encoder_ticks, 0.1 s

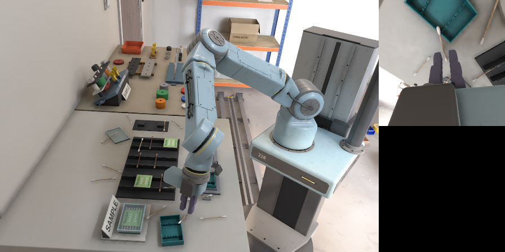R joints -137 -61 -111 100 -89 66 19, 631 -17 34, 22 5 -97, 22 -98 0, 12. Torso joints 536. Camera 1060 328 639, -64 -54 -54, -67 74 5
487,1356,780,3181,1037,2794,2266,12,536

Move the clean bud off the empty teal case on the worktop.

486,1339,777,3186,1015,2787,2284,12,536
